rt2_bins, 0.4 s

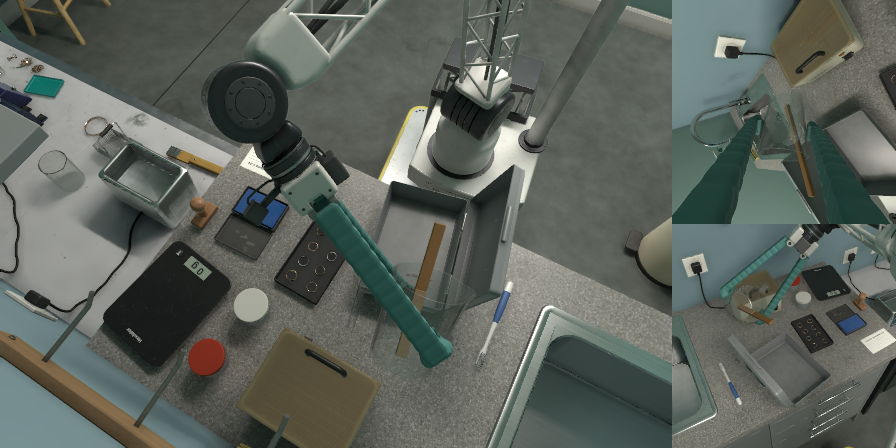R 772 35 214, 20 68 -71, -61 -48 -63, 119. Camera 975 13 933, -38 -20 -90, -40 92 -3

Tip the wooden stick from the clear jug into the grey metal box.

0 88 101 113 114 82 159 116
